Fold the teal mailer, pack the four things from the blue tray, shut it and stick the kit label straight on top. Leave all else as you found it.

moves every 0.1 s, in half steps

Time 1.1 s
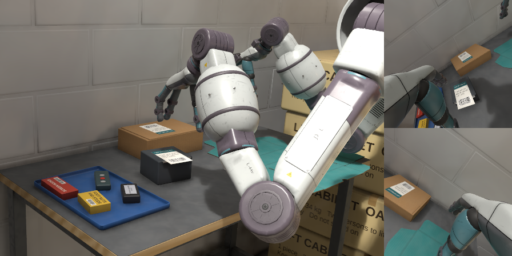C516 R548587698500600500430500571119t521486652i530630654m506630655e646614669 L497589591500600501570501429119t521514652i530370654m506370654e546611493

hold
R500490500 L500492500e495488491
R499472501501500501500e492480488 L499474501501500501500e488460478
R499448501e491460481 L499452501e484434468
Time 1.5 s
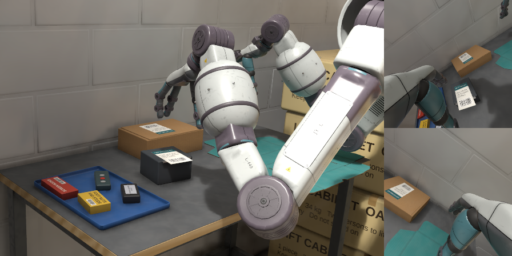C516 R548583698499600501430499571119t521486652i530630654m506630655e645612669 L497586591499600501570502429119t521514652i530370654m506370654e545608491

R499436499501500501500e491446478 L500440500501500501500e484420468
R500434500501500501500e494440481 L499436499501500501500e487418471
R500446500e501444480 L500446500e494426476
R500452500e506446480 L501452501e498432477
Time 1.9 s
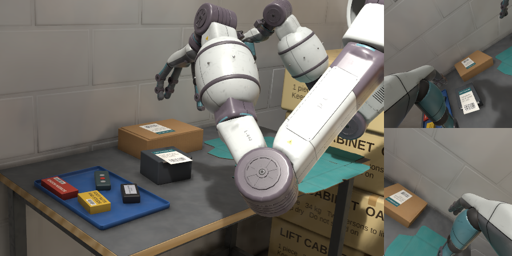C516 R547570698498600501430498571119t521486652i530630654m506630655e643600665 L497573591498600502570503429119t521514652i530370654m506370654e542592486

R501462499e509448478 L500460500e501434477
R501470499e514452474 L501468499e504436475
R501492499499500499500e521460467 L501486499499500499500e512442472
R501512499497500497500e517482471 L503506497497500497500e508462473
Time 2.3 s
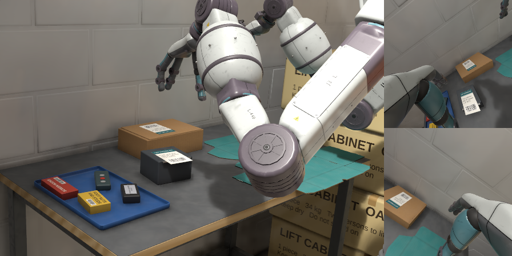C516 R548565698499600501430499571119t521486652i530630654m506630655e646590660 L497567591499600501570502429119t521514652i530370654m506370654e542579481

R501518499e506500483 L501512499e502484485
hold
hold
hold
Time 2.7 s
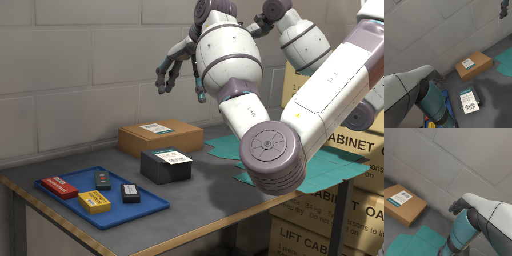C516 R548567698499600500430500571119t521486652i530630654m506630655e647590658 L497569591499600500570501429119t521514652i530370654m506370654e542577479

hold
Li498500500m500510500
Li496500500m500537493
Li493500499m501565468
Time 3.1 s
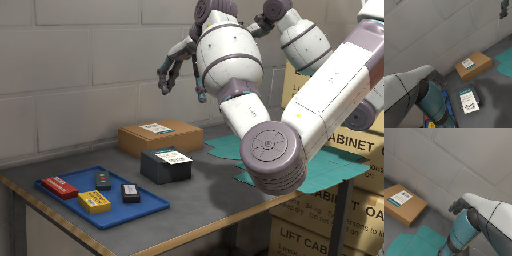C516 R548567698500600500430500571119t521486652i530630654m506630655e647590658 L497569591499600500570501429110t521514652i527371653m506395651e542577479

Li494500499m502562450
Lm503537448
hold
Li499500500m501501488
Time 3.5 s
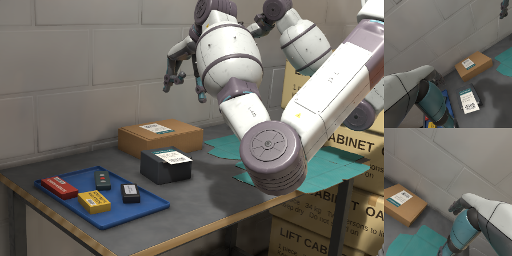C516 R548567698500600500430500571119t521486652i530630654m506630655e647590658 L497569591499600500570501429085t521514652i522371653m508445595e542577479

Lm500500496
hold
Rm500499500
Ri497500500m500482500
Ri494500500m500450485
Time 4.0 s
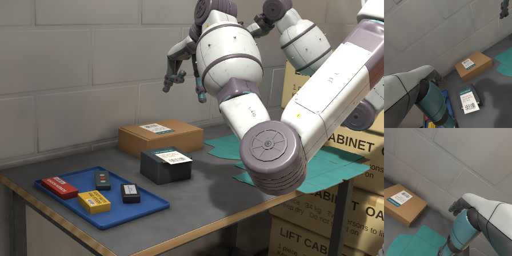C516 R548567698500600500430500571118t521486652i528629654m506620655e647590658 L497569591499600500570501429085t521514652i522371653m508445593e542577479

Ri493500499m502433457
Ri494500499m503446442
Rm503474455
Ri499500500
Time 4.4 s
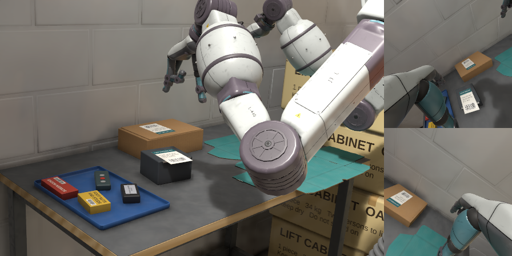C516 R548567698500600500430500571086t521486652i521629653m509555597e647590658 L497569591499600500570501429085t521514652i522371653m508445593e542577479

Rm500498493
hold
Rm500500499
B499502498
B496506494
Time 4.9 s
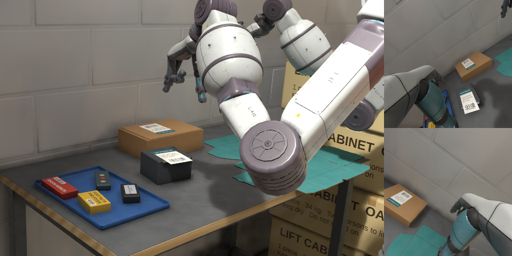C516 R548567698500600500430500571085t521486652i522629653m509554593e647590658 L497569591499600500570501429085t521514652i522371653m508445593e542577479

B493511488
B491516483
B489520479
B486525475
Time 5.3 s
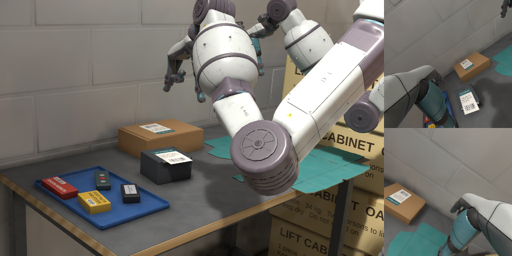C516 R552567696499600500433500574085t521486652i522629653m509554593e649590651 L497569592499600500567501426085t521514652i522371653m508445593e537576478

B484529470
B482532466
B480534464
B479537462
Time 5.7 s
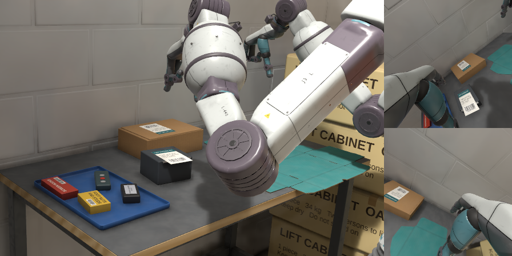C516 R561567691500600500440500580085t521486652i522629653m509554593e653590638 L496569592499600500560501420085t521514652i522371653m508445593e525576475

B478539460
B478540458
B478541458
B478541458
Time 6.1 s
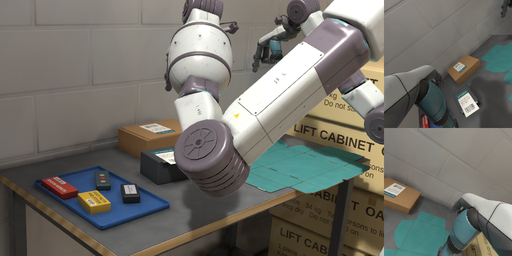C516 R571567684499600500450500587085t521486652i522629653m509554593e657590620 L495569593499600500550501413085t521514652i522371653m508445593e510576473

B478540458
B479538459
B480536462
B481534465
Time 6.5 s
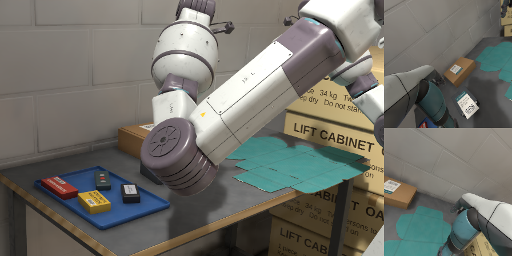C516 R581566675500600500460499592085t521486652i522629653m509554593e658590602 L494569594500600501539501408085t521514652i522371653m508445593e496576474

B482531468
B484528471
B486524475
B489520479
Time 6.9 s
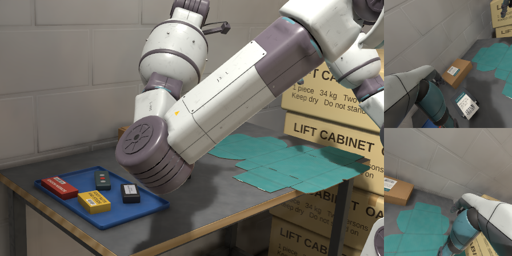C516 R586566668500600500468499595085t521486652i522629653m509554593e658590589 L493569595500600501532501405085t521514652i522371653m508445593e485576475

B491515484
B494510489
B497505495
hold
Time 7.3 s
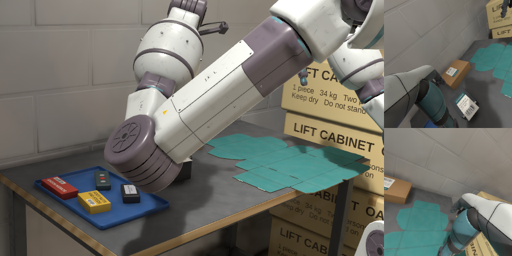C516 R589566665500600500472499596085t521486652i522629653m509554593e657590583 L493569595500600501528501404085t521514652i522371653m508445593e481577476

hold
hold
hold
L499500499
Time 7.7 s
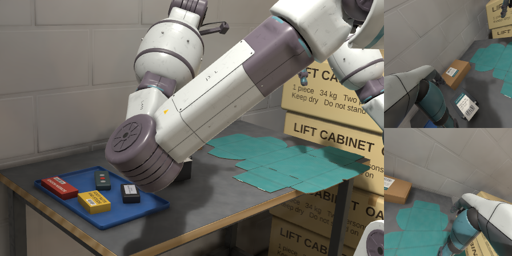C516 R589567666500600500472500596085t521486652i522629653m509554593e657590584 L494569596500600501528501404085t521514652i522371653m508445593e481577475

hold
hold
hold
hold
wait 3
